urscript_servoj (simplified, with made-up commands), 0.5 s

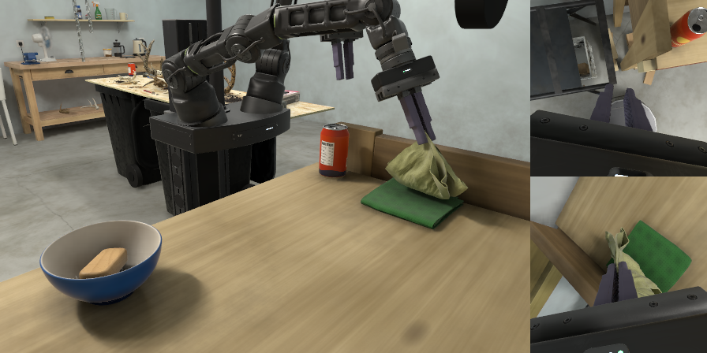R joints -3 66 22 24 -48 67 54, 815 -171 140, 49 -4 -87, -58 -76 -30, 5. L joints -70 14 -45 104 -11 60 6, 481 46 213, 24 -10 -97, -38 -93 0, 20. Torso joints 595. Camera 1108 -916 339, -65 67 -36, 72 70 0
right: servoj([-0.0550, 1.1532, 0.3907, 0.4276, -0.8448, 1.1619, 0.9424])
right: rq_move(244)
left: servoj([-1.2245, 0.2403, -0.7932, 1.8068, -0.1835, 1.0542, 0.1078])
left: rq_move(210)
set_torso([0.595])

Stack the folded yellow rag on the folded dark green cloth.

right: servoj([0.2513, 0.9176, 0.5105, 0.9906, -0.8071, 0.8345, 0.9446])
right: rq_move(245)
left: servoj([-1.2237, 0.2414, -0.7933, 1.8103, -0.1833, 1.0498, 0.1078])
set_torso([0.596])
